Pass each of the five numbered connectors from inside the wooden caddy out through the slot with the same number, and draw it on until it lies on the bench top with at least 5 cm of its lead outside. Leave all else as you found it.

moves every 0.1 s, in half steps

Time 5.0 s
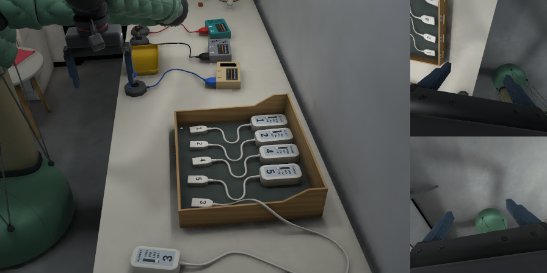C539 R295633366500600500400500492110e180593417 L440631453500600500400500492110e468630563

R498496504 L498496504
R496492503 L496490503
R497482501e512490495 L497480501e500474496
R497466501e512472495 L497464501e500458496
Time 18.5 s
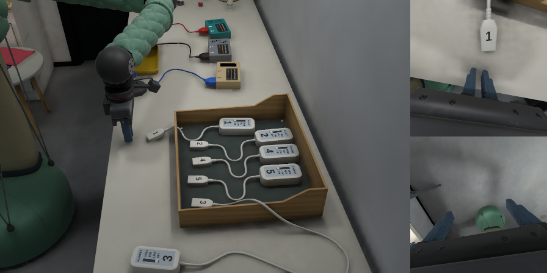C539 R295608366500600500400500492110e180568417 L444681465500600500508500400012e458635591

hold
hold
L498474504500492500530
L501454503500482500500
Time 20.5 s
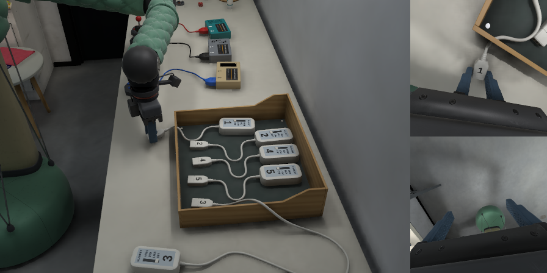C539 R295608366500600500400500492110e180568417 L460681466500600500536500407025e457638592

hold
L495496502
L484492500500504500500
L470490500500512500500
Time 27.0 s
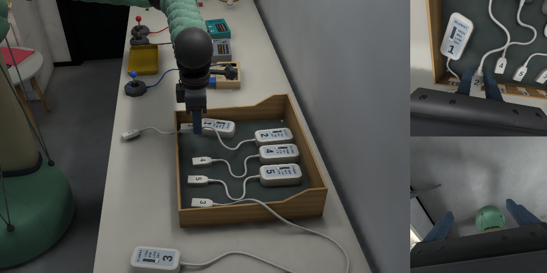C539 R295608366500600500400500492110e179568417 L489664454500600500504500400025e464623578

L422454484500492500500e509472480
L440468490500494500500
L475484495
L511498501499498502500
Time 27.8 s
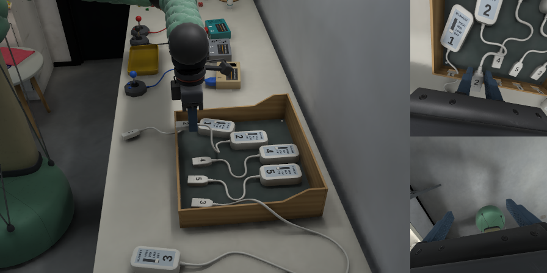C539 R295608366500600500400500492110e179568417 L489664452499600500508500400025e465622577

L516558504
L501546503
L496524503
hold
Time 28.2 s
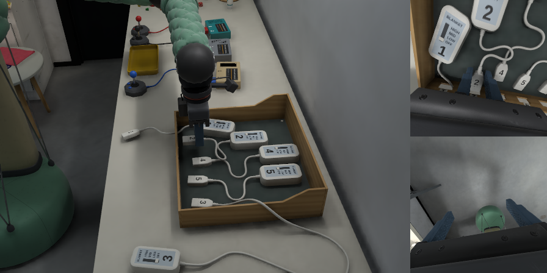C539 R295608366500600500400500492110e179568417 L492674453500600500508500400025e465622577

hold
hold
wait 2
L496496500
hold
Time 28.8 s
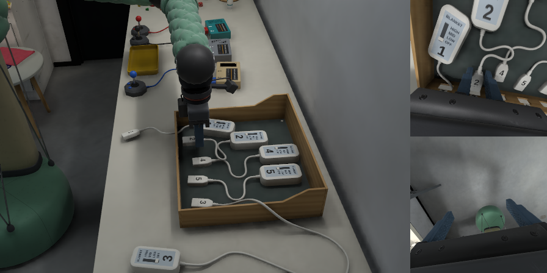C539 R295608366500600500400500492110e179568417 L491674452500600500508500400025e465622577

hold
hold
L488502500
L478506499
L466506500
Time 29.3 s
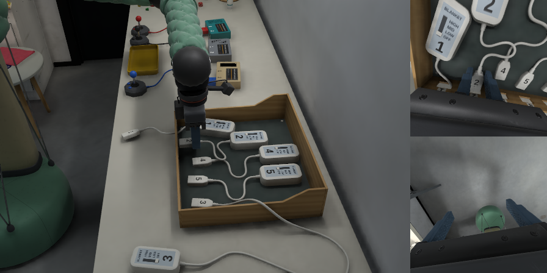C539 R295608366500600500400500492110e179568417 L489676452500600500508500400025e464622577

L457500499
L457498499
L467498498500500500510
L482498499
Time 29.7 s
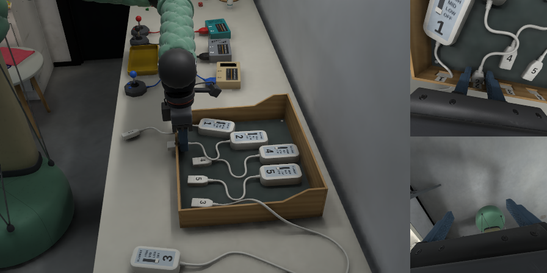C539 R295608366500600500400500492110e179568417 L481676452500600500508500400035e464623578

hold
L496496503
L498492504
L501470503
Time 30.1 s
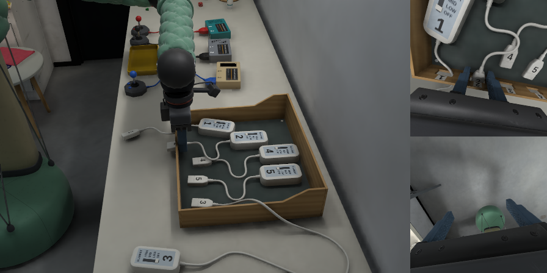C539 R295608366500600500400500492110e179568417 L481675452500600500508500400035e464623578

L502446501e508474486
L497440501e508474486
L486448501500502500515
L463468500
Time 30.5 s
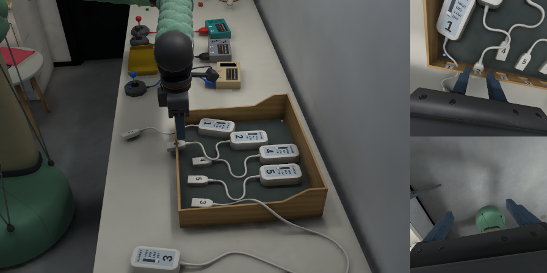C539 R295608366500600500400500492110e179568417 L480665451500600499508499400035e464622578

L446492498
L455520498
L475536500
L490528501
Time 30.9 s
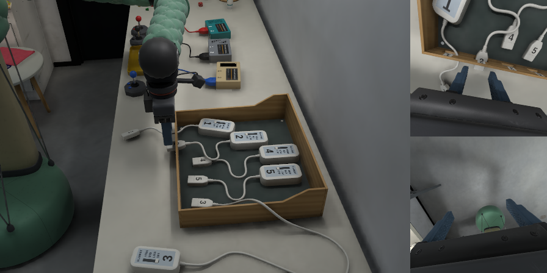C539 R295608366500600500400500492110e180568417 L472670451500600500508500400050e464623578

hold
hold
hold
hold
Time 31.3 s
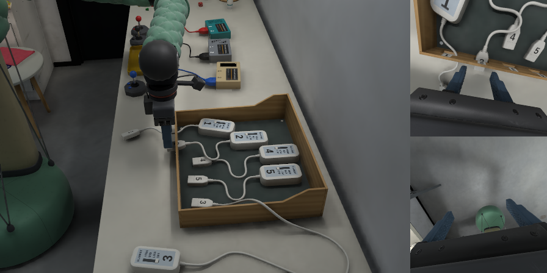C539 R295608366500600500400500492110e179568417 L472670451500600500508500400050e464623578

hold
L501510503
L502526501
L502532501
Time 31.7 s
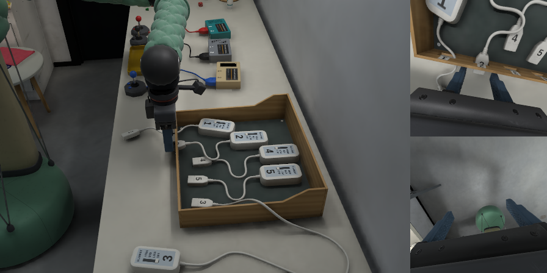C539 R295608366500600500400500492110e179568417 L473674451500600500508500400050e464623578

L502528501
L501516503e507476488
L499504502500498500500e507476488
Le506484485
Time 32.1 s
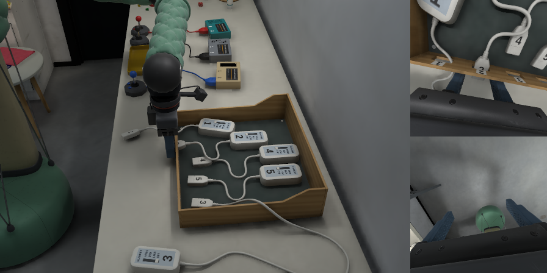C539 R295608366500600500400500492110e179568417 L473678451500600500508500400050e464622578

L497496501500500500462
hold
hold
hold
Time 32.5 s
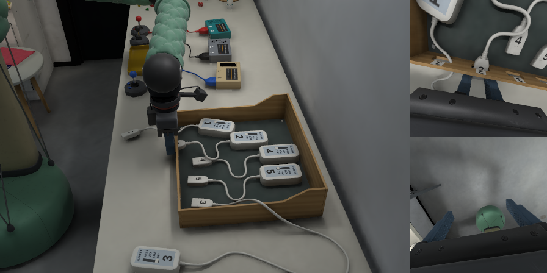C539 R295608366500600500400500492110e179568417 L473678451500600500508500400025e464622578

hold
hold
L494494503
L478494502
L461492501
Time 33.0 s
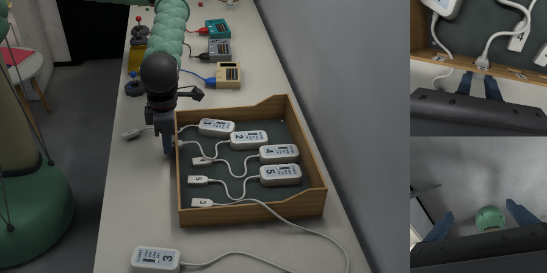C539 R295608366500600500400500492110e179568417 L471678451500600500508500400025e464622578

L442494498
L427498496
L421502495
L421506495e510466474
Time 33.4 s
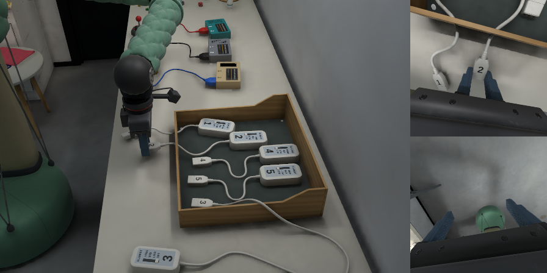C539 R295608366500600500400500492110e179568417 L456678450500600500508500400025e465622577

L421508493
L421510493
L431508496
L446504498500500500513
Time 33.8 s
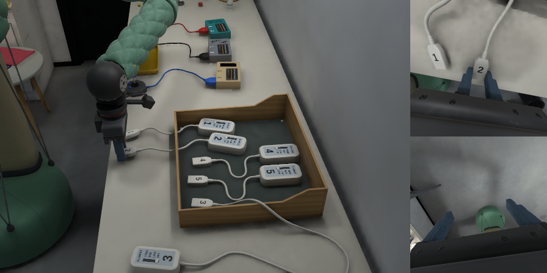C539 R295608366500600500400500492110e180568417 L441681448500600500508500400025e466617573

L468502500
L486498501
L496496503
hold
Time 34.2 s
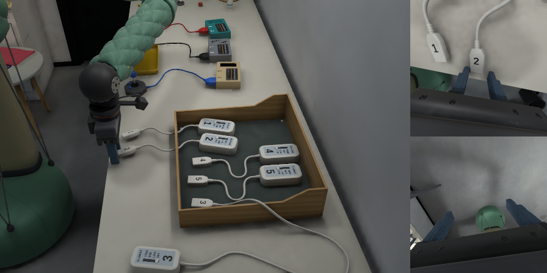C539 R295608366500600500400500492110e180568417 L439681448501600500508500400038e466616572

hold
hold
hold
hold
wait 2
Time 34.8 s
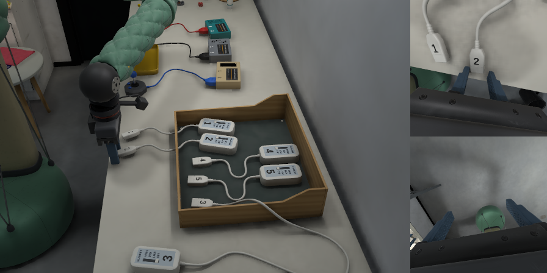C539 R295608366500600500400500492110e179568417 L439681448500600500508500400038e466616572

L501476503500502500500
L508456502500502500495
L526440489500504500500
L549436477500504500500
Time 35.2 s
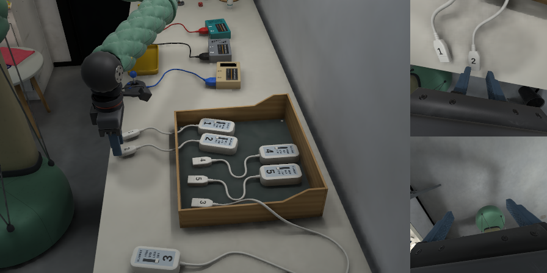C539 R295608366500600500400500492110e180568417 L443672446500600500506500400033e466616572

L569446465500504500500
L583462457500506500500
L591470452500506500500
L590472453500504500500
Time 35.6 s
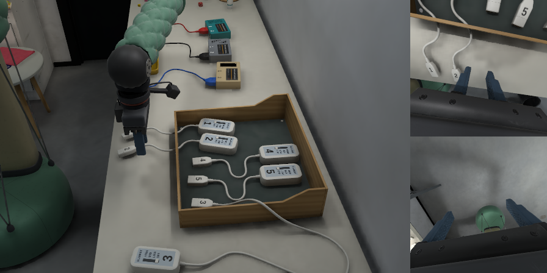C539 R295608366500600500400500492110e180568417 L461665437499600501503501400033e468608565

L590474456498504499500
L593478460498506499500
L594488463499506497500
L592496466499504497500e500424429
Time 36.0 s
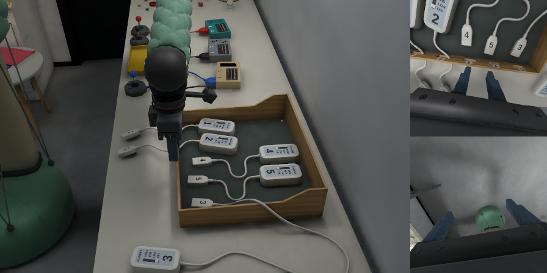C539 R295608366500600500400500492110e179568417 L481663428500600500499500400033e469596555

L582518472498504499500e497438430
L563540480
L537550491
L513544501
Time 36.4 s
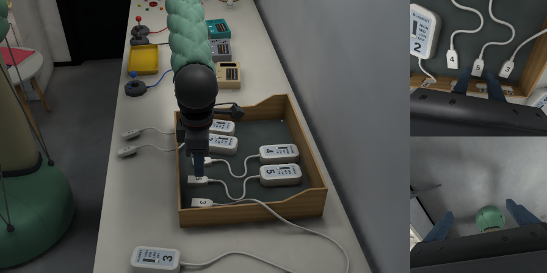C539 R295608366500600500400500492110e179568417 L492671423499600500497500400033e468588546

L500526504
hold
hold
hold
hold
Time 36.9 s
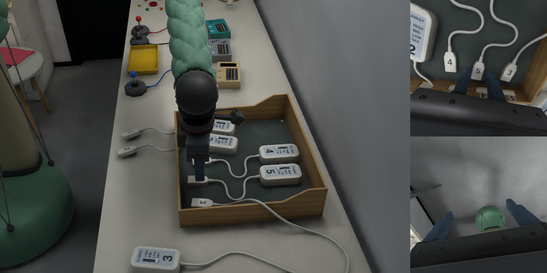C539 R295608366500600500400500492110e179568417 L492674423500600499497499400033e468588546

hold
L498508504
L498522504
L497528505
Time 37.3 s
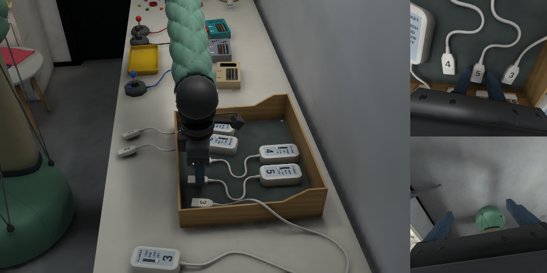C539 R295608366500600500400500492110e179568417 L492677423500600500497500400033e468588545

L497524501
L500512491500494500500
L499500481500488500500
L498494474500486500500
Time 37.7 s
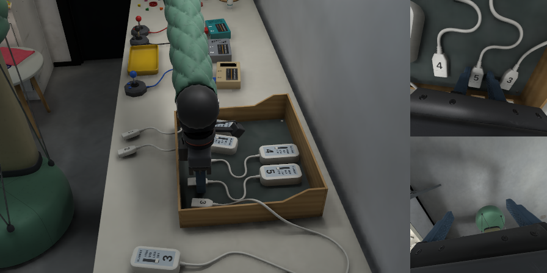C539 R295608366500600500400500492110e179568417 L493680420500600500503500400033e468585540

L499492477501488498500e487456433
L501478487501496498500
L499462497500504500503
L501460498499508502500
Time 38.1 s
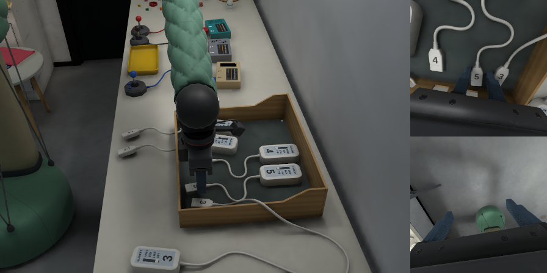C539 R295608366500600500400500492110e179568417 L493676417500600500504500400034e466580536

L505464487500512500500
L514476467500514500500
L521490450500516500500
L519498449500514500500
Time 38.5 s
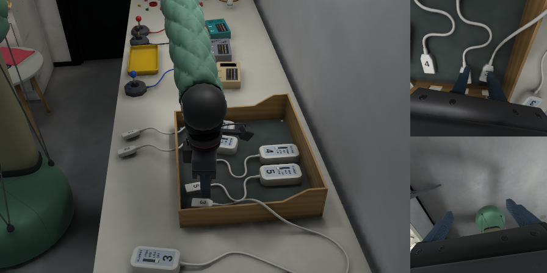C539 R295608366500600500400500492110e179568417 L497673409499600500494500400036e464576527

L513496459498510499500
L505494482498506499500
L501492498
hold
